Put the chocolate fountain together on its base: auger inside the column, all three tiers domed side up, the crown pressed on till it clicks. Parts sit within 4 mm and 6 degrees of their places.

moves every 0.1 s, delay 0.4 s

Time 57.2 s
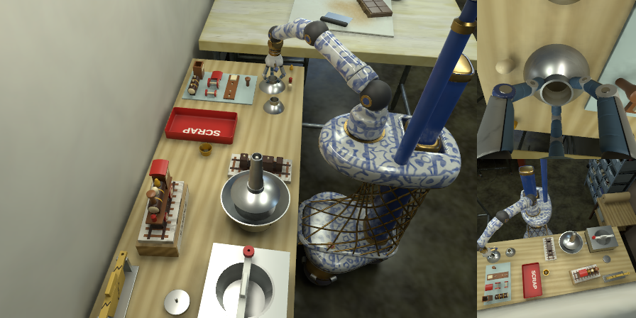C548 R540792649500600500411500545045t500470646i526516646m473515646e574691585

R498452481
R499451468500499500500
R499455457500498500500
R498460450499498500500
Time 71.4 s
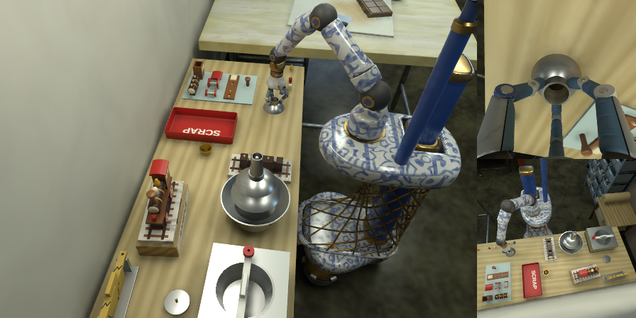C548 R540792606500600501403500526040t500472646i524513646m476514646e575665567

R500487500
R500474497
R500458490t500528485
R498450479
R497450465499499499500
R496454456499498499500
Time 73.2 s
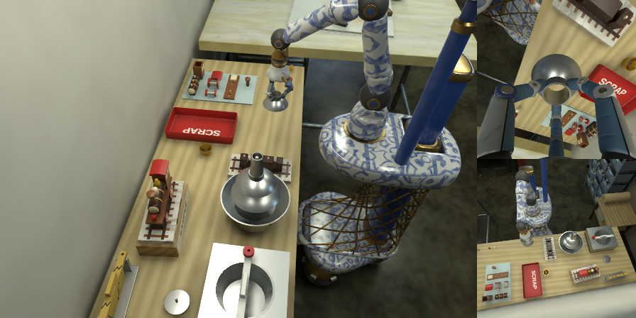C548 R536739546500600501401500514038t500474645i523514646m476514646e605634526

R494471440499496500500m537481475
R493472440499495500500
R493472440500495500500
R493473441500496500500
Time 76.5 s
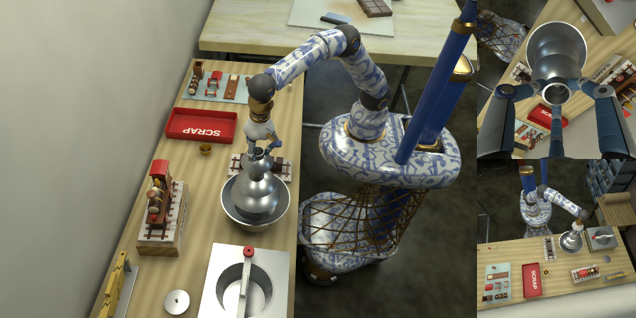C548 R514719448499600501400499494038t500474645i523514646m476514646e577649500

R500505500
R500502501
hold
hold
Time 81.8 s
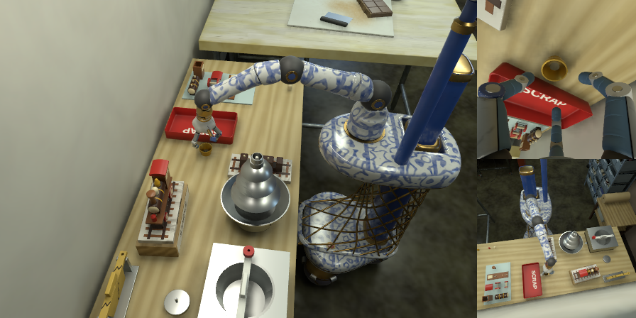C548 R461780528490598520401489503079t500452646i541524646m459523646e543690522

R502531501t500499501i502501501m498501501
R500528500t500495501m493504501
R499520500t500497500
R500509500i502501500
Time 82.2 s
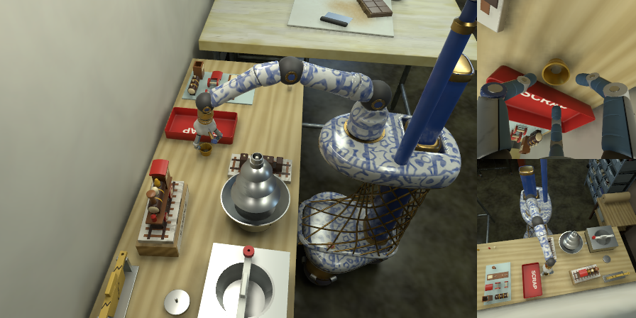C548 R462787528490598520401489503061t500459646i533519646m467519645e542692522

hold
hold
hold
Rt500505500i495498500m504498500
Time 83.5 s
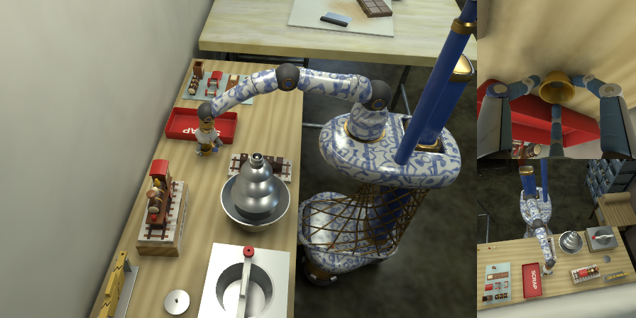C548 R462796528490598520401489503057t500464647i531518647m467519647e541697522

Rt500532485i462478476m537479478
Rt500543475i451473460m547473462
R500496500i452473461m546473463
R500488500t500540477m546473464
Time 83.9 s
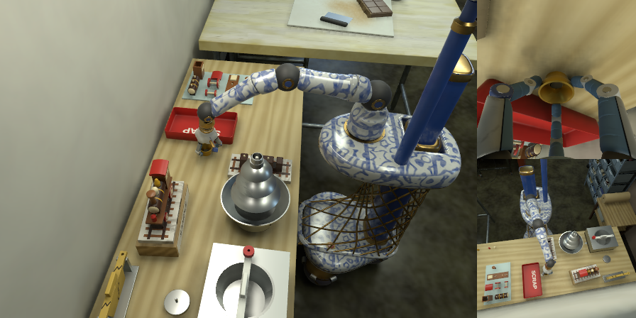C548 R462796528490598520401489503052t500465647i529516647m470517647e541697522

R503474498
R506458494
R513448487500498500500e515458499
R521447479500496500500e521451497
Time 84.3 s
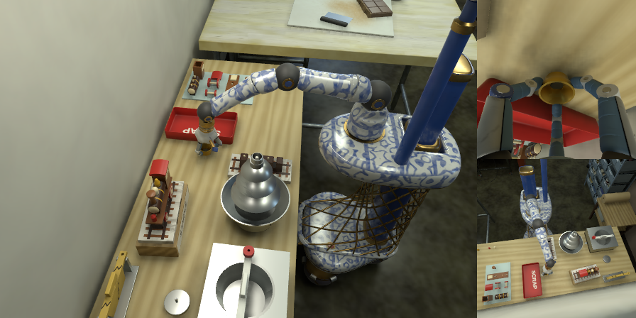C548 R462794528490598520401489503049t500468645i528517646m471518646e541696522

R527448474500494499500
R531451470500492499500
R533453468500491499500
R533454468500490499500
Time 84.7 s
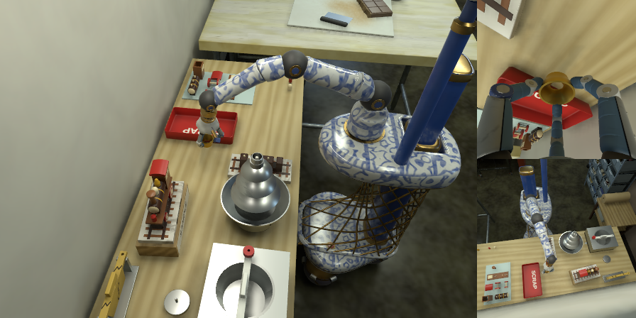C548 R467774523488597519401488500049t500468645i528517646m472518646e548678521

R534455466500489499500
R535456466500489499500
R535456465500489499500
R534457465500488499500
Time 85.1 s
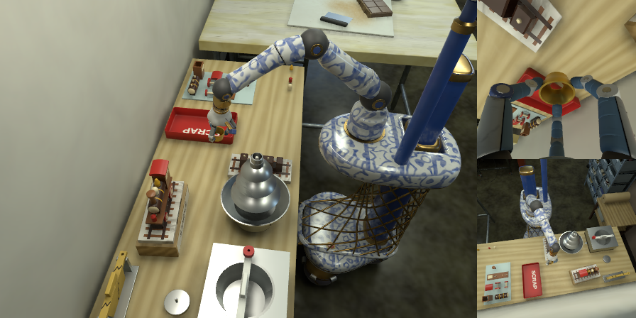C548 R481753510486597518402488487049t500468645i528517646m472518646e562658517

R533457464500489499500
R534457463500489498500
R533459462500489498500
R531461459499489499500
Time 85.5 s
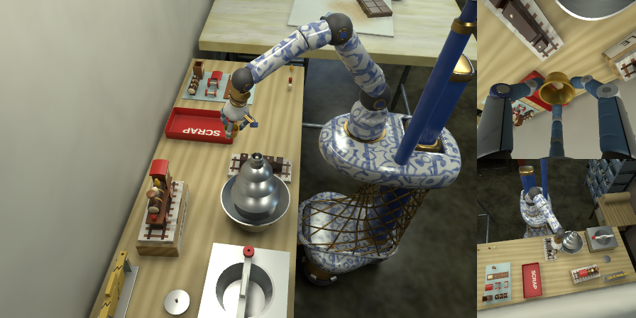C548 R496734495483597515405488470049t500468645i528517646m472518646e578646514

R526465456499489499500
R520472455500490499500t500539478m545471464
R512483462500492499500
R506492474500495499500
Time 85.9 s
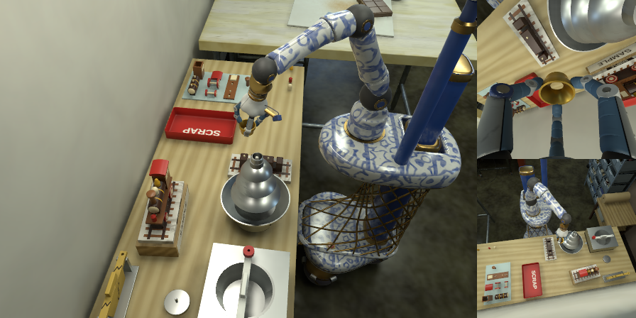C548 R510716479481598512411489455049t500468645i528517646m472518646e591639512

R502496486500497500500
R501498493
R501499496
hold
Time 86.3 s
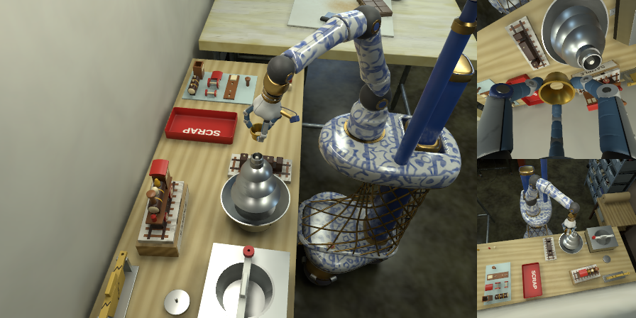C548 R516708463481598510417490445049t500468645i528517646m471517646e591640508

hold
hold
hold
hold
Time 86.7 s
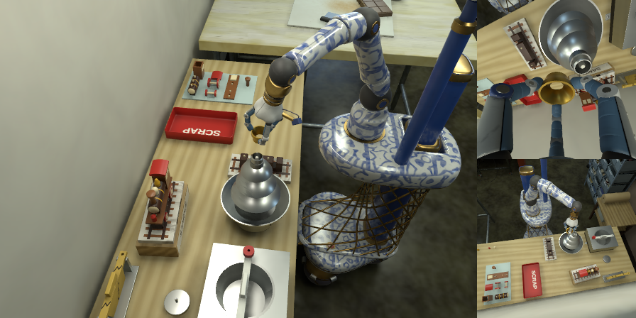C548 R516708461481598510418489444049t500468645i528517646m471517646e591640507

R499501494499500499500
R497502486
R495503476499500499500
R495505470498500499500
R496509476
R497513486
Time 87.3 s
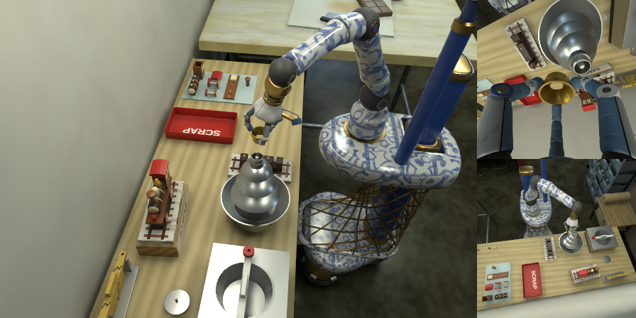C548 R516708459482598509418490444049t500468645i528517646m471517646e589641506

R499512494
R500511499
R500509500
R500509501
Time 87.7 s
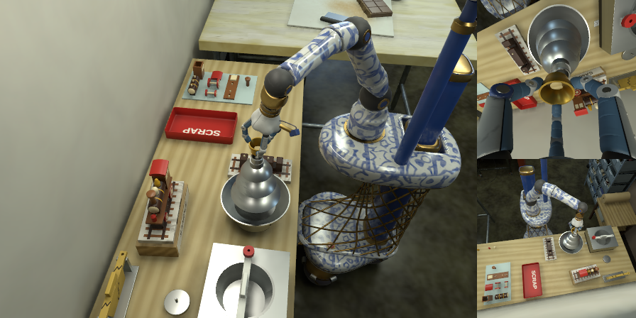C548 R514711448483598508417490445049t500468645i528517646m471517646e583645501

R500510501
R500513501500500499500i453471462m546472464
R499515500
R499512500t500536480i456472464m547474464
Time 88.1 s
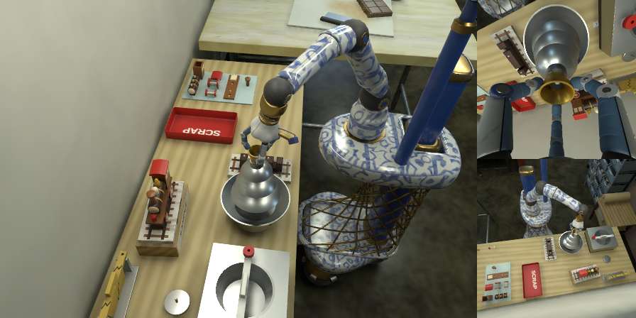C548 R514716448482598508417490445049t500468645i528517646m471517646e582646501

R500505501t500533482i460474467m546477464
hold
hold
hold
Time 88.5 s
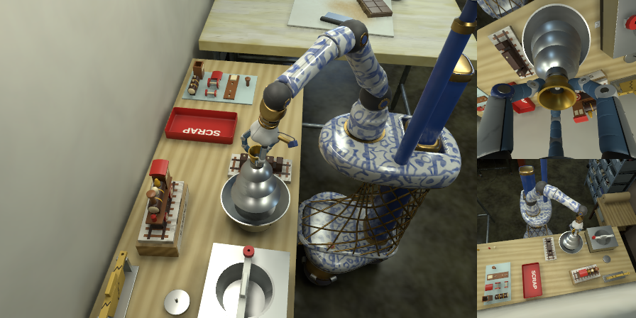C548 R514720447483598508417490445039t500474643i522514643m472513645e582646500

hold
R500504501t500531483i461473468m546478463
hold
hold
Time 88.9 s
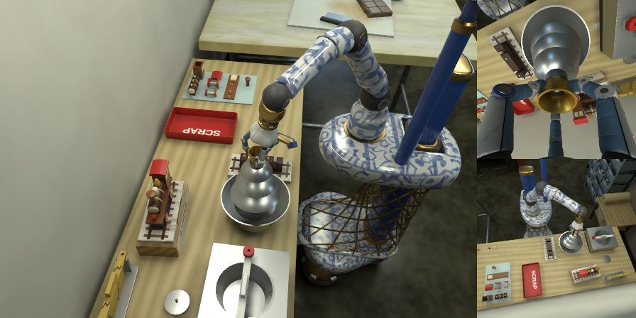C548 R514720447484598507417490445039t500474643i522515643m473513645e581646501

hold
Rm546479463
hold
hold
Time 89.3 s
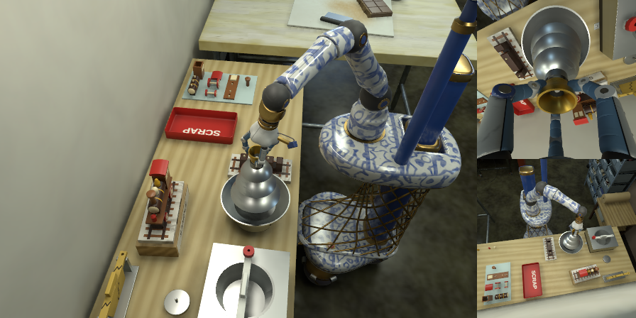C548 R514720447484598507417490445039t500474643i522515643m473513645e581646501

hold
R500502501
R500499501
R500497501
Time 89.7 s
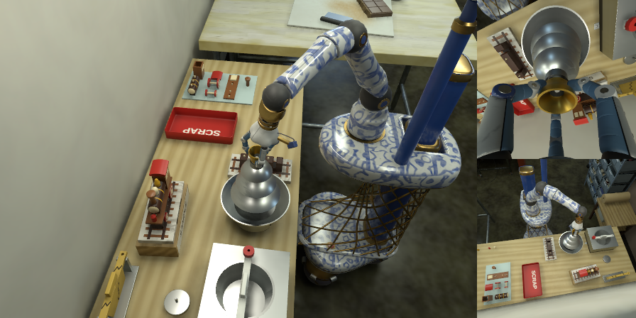C548 R514720447484598506417490445039t500474643i523514643m474514645e581646501

R500495501
hold
hold
Ri458478468m544479463
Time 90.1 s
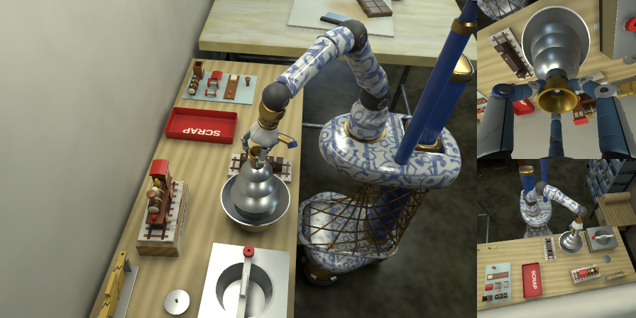C548 R514720447484599507417490445039t500474643i523513644m474514645e582646501

hold
hold
R500499501t500518493i475487488m526488486
R500501501t500499500i499499500m500499500
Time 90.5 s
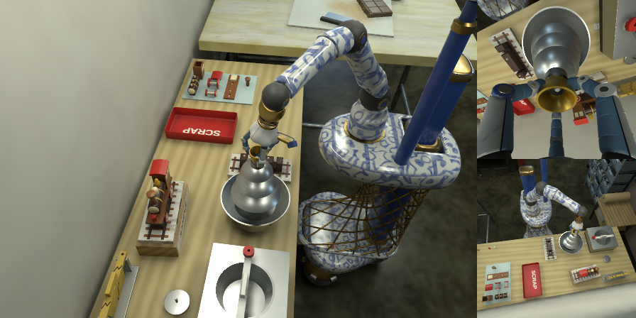C548 R514720448484599507417491445039t500473644i525511644m476514645e582646501

R501501501i500500501m499500500
R501501500t500498500i501500500m499500500
Rt500499500m500500499
Rt500498500i501500499m499500499
Rt500490501i508506501m492505500
Rt500483502i516512501m484509500
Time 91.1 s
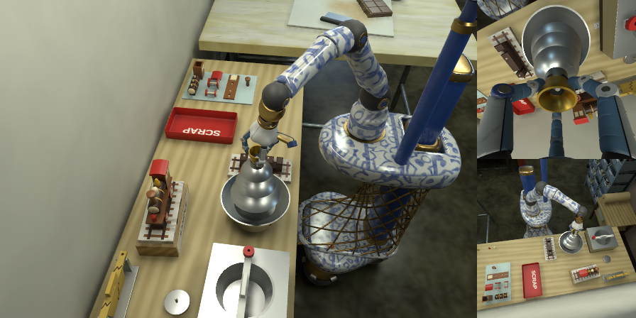C548 R514720448483598507417490445044t500471644i527513645m473516646e582646501

Rt500479502i518513502m478512500
Rt500481501i516511501m482510500
Rm491505500
R500499500
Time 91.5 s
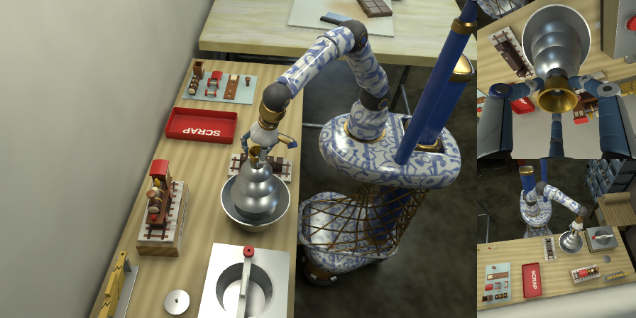C548 R514720448483598508417490445055t500465645i531516645m469519646e582646500

R500494500m500500501
R500488500
R501477501
R503469502
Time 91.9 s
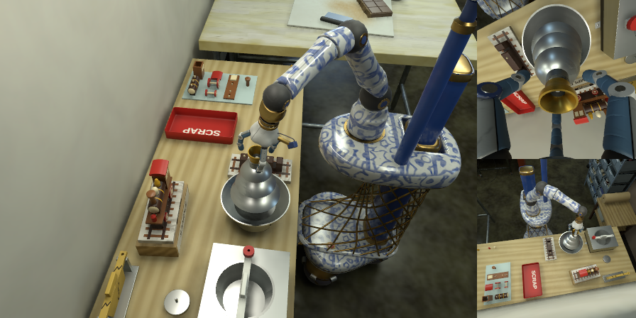C548 R514720448483598508417490445098t500443646i549528647m450529646e582646500

R511471507
R519476513
R527482518
R529487519
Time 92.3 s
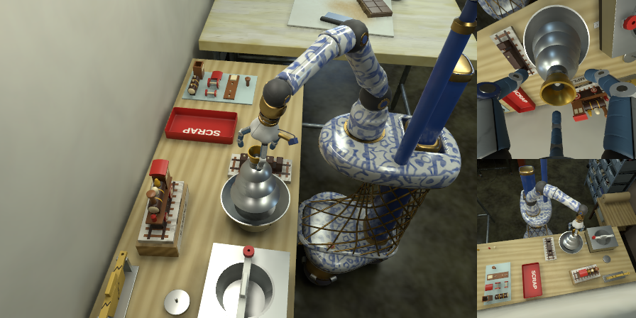C548 R514713448483598507417490445099t500442646i550529647m450529647e583645501

R523492515
R514495509
R506498504
hold
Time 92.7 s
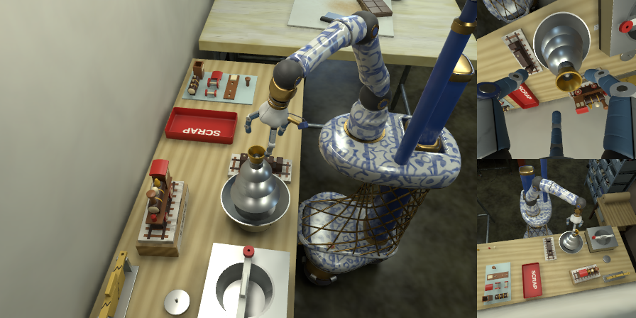C548 R523703454483598507417489445099t500442646i550529647m450529647e595638507

hold
hold
hold
hold
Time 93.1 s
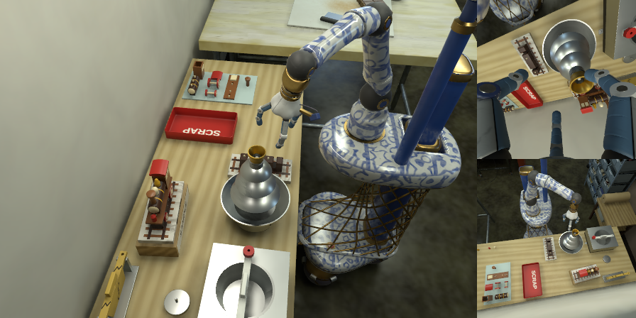C548 R529701457483598507417490445099t500442646i550529647m450529647e599637509

hold
hold
hold
hold
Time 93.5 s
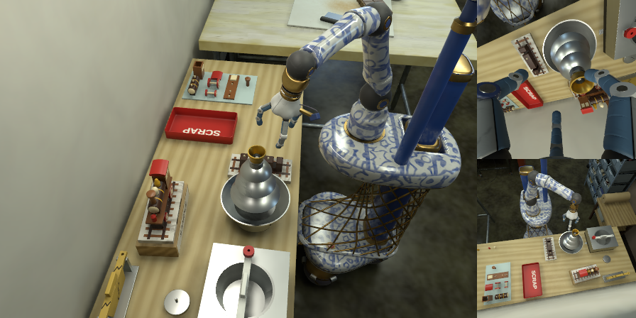C548 R529701457483598508417490445099t500442646i550529647m450529647e599637509

hold
hold
hold
hold
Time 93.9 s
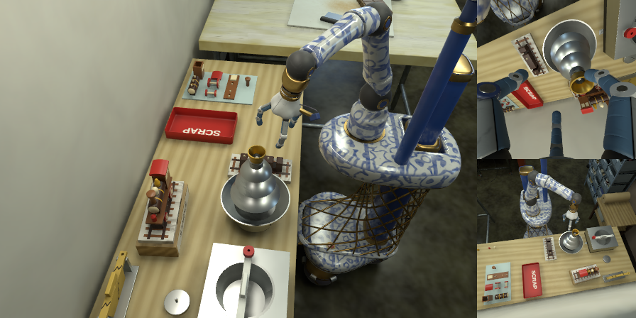C548 R529701457483598508417490445099t500442646i550529647m450529647e599637509

done
